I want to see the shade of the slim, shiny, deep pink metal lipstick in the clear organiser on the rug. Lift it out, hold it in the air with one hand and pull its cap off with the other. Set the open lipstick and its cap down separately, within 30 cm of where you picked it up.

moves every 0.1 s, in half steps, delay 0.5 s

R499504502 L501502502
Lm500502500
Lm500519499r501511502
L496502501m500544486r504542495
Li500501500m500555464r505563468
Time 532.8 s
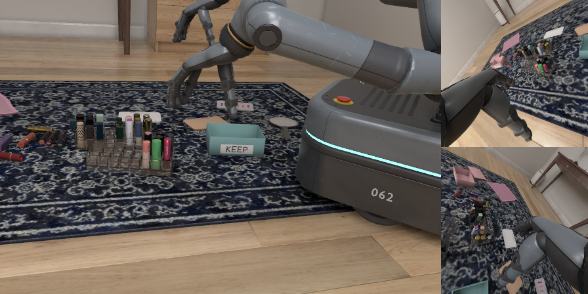C523 R483551560499600500413499549096t517487622i529606624m506607625r482607621e574487603 L496564447500600501587501451096t517513622i529394623m506393625r482393621e599535429

Lm500542457r504552450
L501502502m500519468r501525456
R499504498 L502502501m500505486
R500504500 Lm500502493r500501493
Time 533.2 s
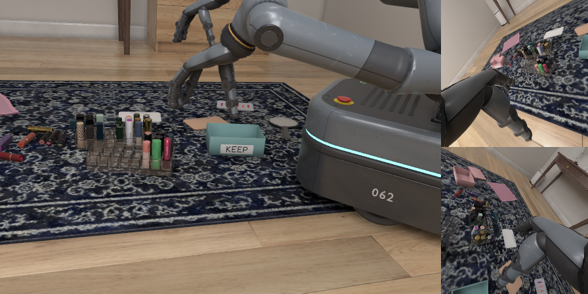C523 R483551560499600500413499549096t517487622i529606624m506607625r482607621e574487603 L496564447500600501587501452096t517513622i529394623m506405624r483400622e600535429

L500502500m500501496r500500495
Rm500498500 L498502501m500500497r500499496
Rm500481499r501490501
Rm500456486r504458495
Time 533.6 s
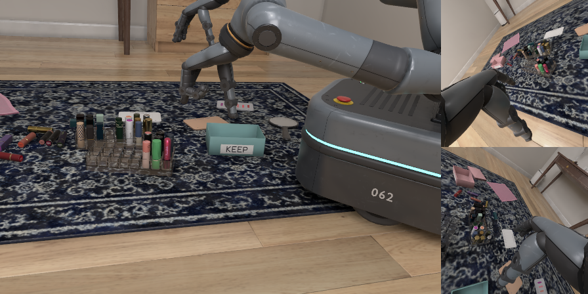C523 R483551560499600500413499549096t517487622i529606624m506607625r482607621e574487603 L496564447500600501587501451071t517513622i529395624m506455580r487460574e599535429

Ri500499500m500444464r505437468
Rm500458457r504448448
Rm500481468r501476453
hold
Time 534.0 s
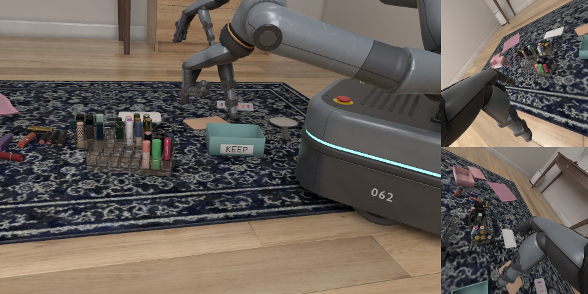C523 R483551560499600500413499549096t517487622i529606624m506606625r482607621e574487603 L496564447499600501587501451071t517513622i529395624m506456575r487460567e599535429

Rm500498493r500500492
Ri500499501m500500496 Li500501501
R503508495498500501500t500506502i499489502m500500497 L498506507500506500500t500494502i499511502
R509516489494498500500t500511502i498484502 L493510519499514502500t500489502i498517502
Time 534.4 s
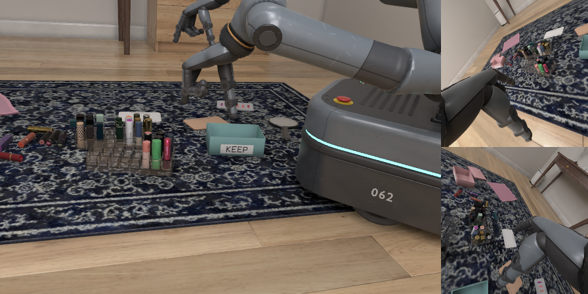C523 R483551560499600500413499549072t517487622i529605624m506546586r487541582e574487603 L496564447500600501587501451071t517513622i529395624m506456575r487460567e599535429

R517524485490496501500t500512501i499486500 L489516528499524504500t500488501i499514500
R521528480488496501500t500512500i499490499 L487518535499530504500t500488500i499509499
R526534474486496502500t500510500i499491500 L484520540500534506500t500490500i499509500
R529538471484496502500t500512500i499488500 L485522542500536506500t500488500i499512500
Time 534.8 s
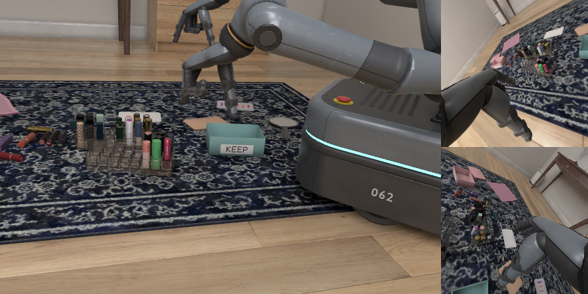C523 R483551560499600500413499549070t517487622i529604624m506544576r487540567e574487603 L496564447499600501587501451070t517513622i529395624m506456575r487460567e599535429

R531542471484496502500t500513500i499489500 L485524542500536506500t500488500i499512500
R531542469484496502500t500511500i500495500 L483522542500536506500t500490500i499511500
R533542468482494503500t500498500i500499500 L483522542500536506500t500491500i500505500
R533542470482494503500t500508499i499488498m500500498r500500498 L485522542500536506500t500492500i500503500
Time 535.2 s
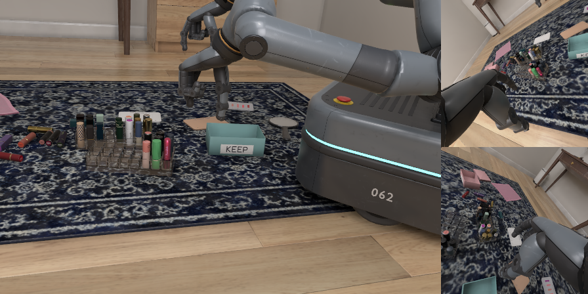C523 R487556556498600493412502547047t517502624i527586625m506544575r487540567e576489605 L493567453496600501577503436047t517498624i527413625m506456575r487460567e596535428

R533542470482494503500t500499500i500498500m500500499r500500499 L485522542500536506500t500499500i500506499m500500499
R531542469482496501500t500504500m500500501r500500501 L485522542500536506500t501486497i499519495m500500497r500500497
R533542468482496501500t500501500m500500501r500500501 L485522542500536506500t500498500i500499500m500501500r500500499
R533544468484494502500 L485522542500536506500t501489498i500505499m500500499r500500499
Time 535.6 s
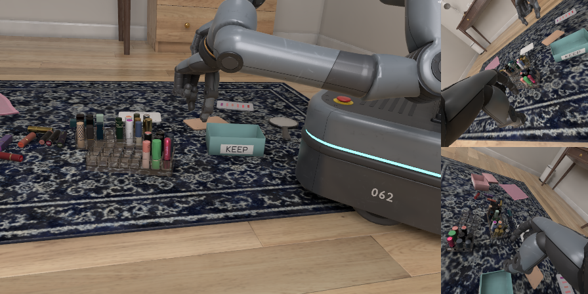C523 R494564549497598482410505544028t517515624i526576625m506544575r487540567e580494607 L490571462492600502556506418027t517485624i526427625m506456575r487460567e589536427

R533544470484494502500e526528503 L485522542500536506500t499504501i501489502m500500502r500500502
R531542469482496503500 L485524542498536507500r500500501
R531542469482496503500 L484522540498536507500m500500501
R533542468482494503500 L483522538500536506500
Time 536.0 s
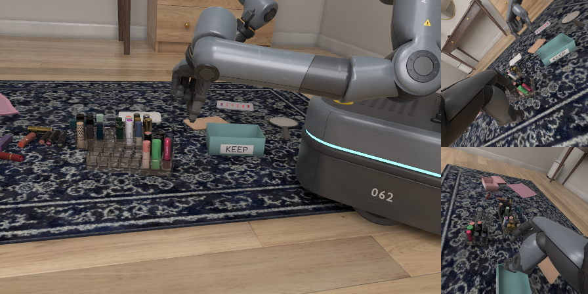C523 R501572542496595469408509539025t517516624i526573625m506544575r487540567e586500609 L486575471488599504532508406011t517476623i525440623m506456573r487460566e580536428

R533542470482494503500 L485520535500534506500
R533544470484496502500 L488518530500534506500
R531544469484496502500 L489518526500536506500e468496513
R531542469482494501500 L490518524499536504500e469496515
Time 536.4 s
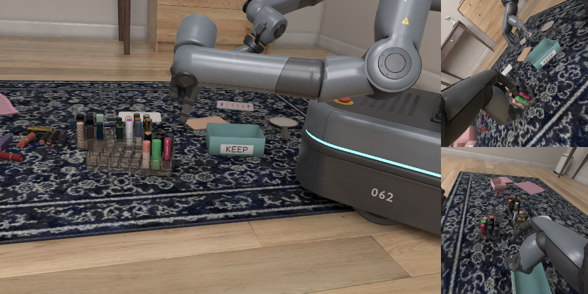C523 R508581534495590457407511535024t517518623i526574625m506544575r487540567e591507609 L483580480484598507505508400017t517477623i526430624m506456575r487460567e571536430

R529538471484494502500 L488524530499532504500
R528536474486496502500 L483532538499526504500
R521530478488496501500 L482544547499516502500
R518526483490498501500 L479554551
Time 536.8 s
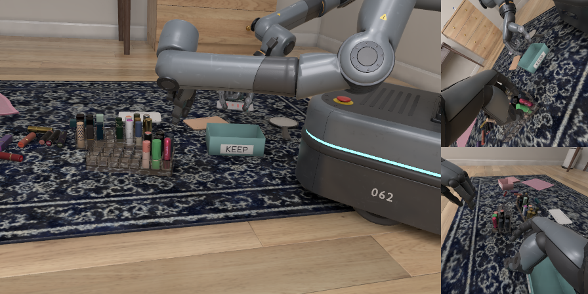C523 R516589527495585447405513530024t517518623i526574625m506544575r487540567e596513608 L480583487482598511478507403019t517478624i526429625m506456575r487460567e561536433

R515522486492498502500 L482554547501502502500
R511518489494498502500 L486542531
R504510493 L492526517
R501506498
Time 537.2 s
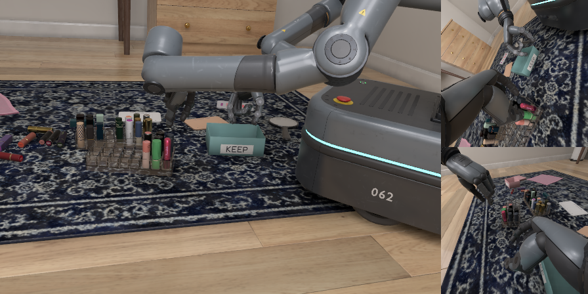C523 R522596521496578437404515524024t517518623i526574625m506544575r487540567e599518605 L477589494481597515457506410019t517478624i526429625m506456575r487460567e552535438

L498504501
L498504501
hold
hold
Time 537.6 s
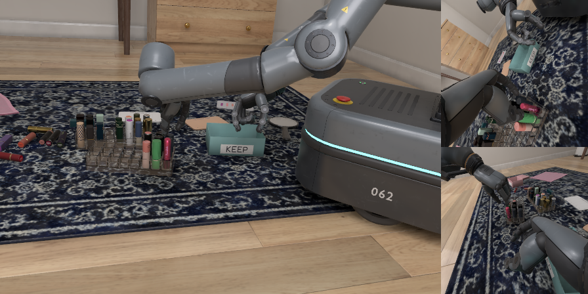C523 R525600518496575433404515522024t517518623i526574625m506544575r487540567e601521604 L474598503481597515456506411019t517478624i526429625m506456575r487460567e546534447

hold
R498504501
R498506501 L496506501
hold
R498506501
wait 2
L498518501
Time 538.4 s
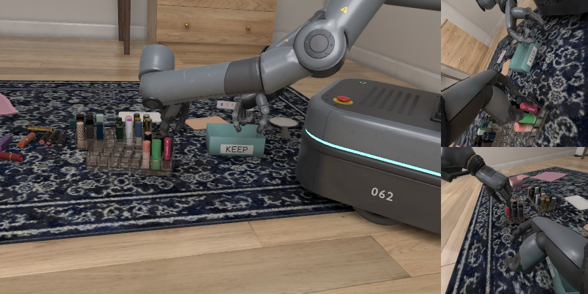C523 R525600518496575434404515522024t517518623i526574625m506544575r487540567e601521603 L474599503481597515456505410019t517478624i526429625m506456575r487460567e546534447

L496534501
L493542504
L490540509
L489530511
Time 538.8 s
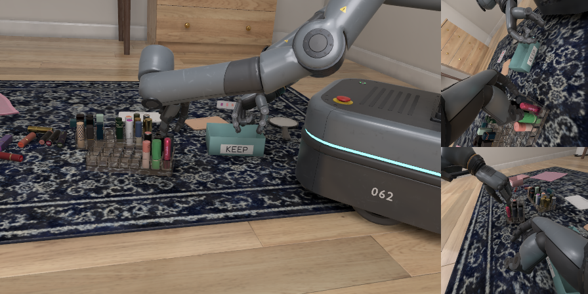C523 R525600518496575433404515522024t517518623i526574625m506544575r487540567e601521603 L473599504481597515456505410019t517478624i526429625m506456575r487460567e545534448

L486518510
L489508505
hold
hold
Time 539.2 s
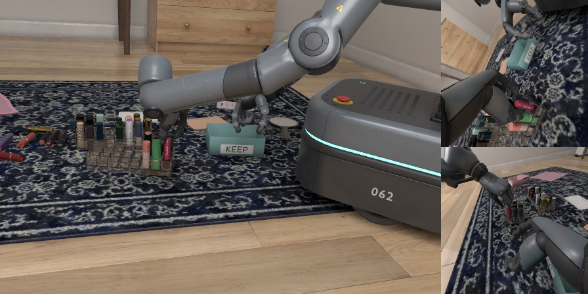C523 R525600518496575434404515522024t517518623i526574625m506544575r487540567e601521603 L473605504481597516456506410019t517478624i526429625m506456575r487460567e544534450

L496504501t500496500i500501500
L496502499t500494500i500504500
hold
Lt500495500i500504500
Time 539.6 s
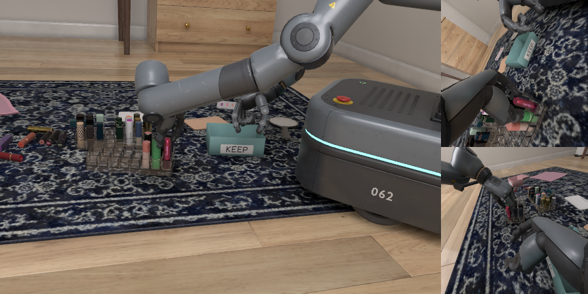C523 R525600518496575434404515522024t517518623i526574625m506544575r487540567e601521603 L471608506481597515456505410019t517478624i526429625m506456575r487460567e540532453

Lt500496500i500504500
Lt500496500
Lt500496500i500504500
Lt500496500i500504500
Lt500496500
